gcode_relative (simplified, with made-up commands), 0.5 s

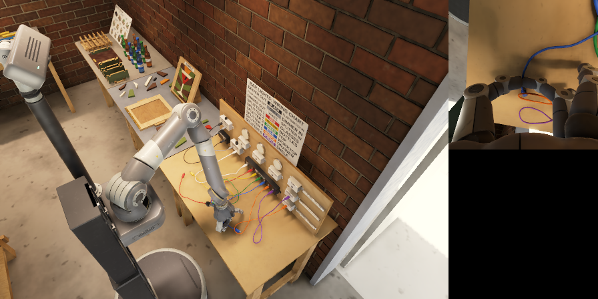R 447 -110 868, 7 -16 -99, 91 41 0, 0, tips 0 -12 158, 30 110 168, 0 6 161, -30 107 170. Base. Camera 19 -713 2280, 38 56 -74, 83 -56 0

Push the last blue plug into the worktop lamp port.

G91 G1 X-44.0 Y29.7 Z-5.8 A-0.1 B-0.1 C13.1 S0.0
M100 (thumb) 0.0 -2.4 2.5
M100 (index) 0.0 -9.7 5.4
M100 (middle) 0.0 4.1 3.7
M100 (ring) 0.0 -4.7 2.2
